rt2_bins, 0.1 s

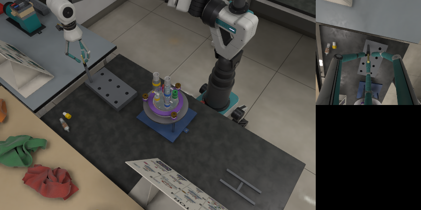R 666 -440 216, 0 1 -100, -99 17 1, 23, tips 0 -18 199, 16 9 199, -15 9 199. Base. Camera 987 510 1130, -37 -43 -82, -74 67 -2

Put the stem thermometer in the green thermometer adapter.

0 128 128 125 128 128 128 220 128 128 128 128 128 128 128 128 128 128 128 128
